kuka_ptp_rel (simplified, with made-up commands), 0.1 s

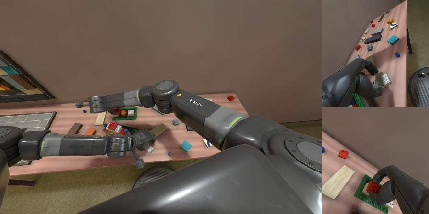R joints 70 -11 -98 54 -142 76 -83, 538 109 74, 1 1 -100, 95 -31 0, 26, tips 15 26 124, 23 67 125, 6 67 125, -10 43 56, -22 42 51. L joints 71 26 -117 121 23 -45 58, 269 -24 48, -1 0 -100, -42 91 0, 43, tips 15 -17 124, 24 -76 125, 6 -75 125, -10 -40 66, -22 -39 60. Torso joints 380. Base. Head -20 54. Camera 62 -23 663, 55 -20 -81, -34 -94 0

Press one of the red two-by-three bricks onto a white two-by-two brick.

R: PTP_REL {A1 -0.14, A2 -0.10, A3 -0.10, A4 -0.24, A5 -0.06, A6 -0.18, A7 0.02}
R: GRIP(11.2)
L: PTP_REL {A1 -0.83, A2 -0.01, A3 -0.08, A4 -0.68, A5 -0.73, A6 0.34, A7 -0.08}
L: GRIP(42.7)
